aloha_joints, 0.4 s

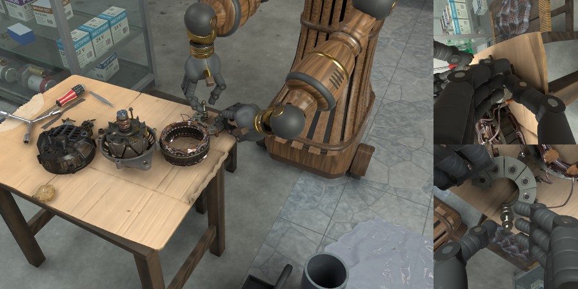R joints 8 -7 95 -7 -102 43, 491 -193 558, 1 0 -100, 73 -69 0, 22, tips 0 -20 145, 23 19 146, 0 19 147, -23 19 147. L joints 36 -14 26 45 -81 -117, 513 -112 526, -30 -79 -54, 20 50 -84, 0, tips 0 7 144, 23 -4 146, 0 -8 147, -23 -8 147. Torso joints 583. Camera 1271 288 1242, -64 -37 -68, -48 88 -2
[0.633, -0.245, 0.446, 0.787, -1.410, -2.038, 0.00, 0.000, 0.007, 0.144, 0.023, -0.004, 0.146, 0.000, -0.008, 0.147, -0.023, -0.008, 0.147, 0.136, -0.119, 1.657, -0.119, -1.786, 0.750, 0.17, 0.000, -0.020, 0.145, 0.023, 0.019, 0.146, 0.000, 0.019, 0.147, -0.023, 0.019, 0.147, 0.583]

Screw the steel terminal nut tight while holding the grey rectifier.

[0.636, -0.245, 0.440, 0.786, -1.407, -2.038, 0.00, 0.000, 0.006, 0.144, 0.023, -0.004, 0.146, 0.000, -0.004, 0.146, -0.023, -0.003, 0.145, 0.137, -0.117, 1.655, -0.121, -1.787, -0.066, 0.18, 0.000, -0.021, 0.145, 0.023, 0.019, 0.146, 0.000, 0.020, 0.147, -0.023, 0.019, 0.146, 0.582]
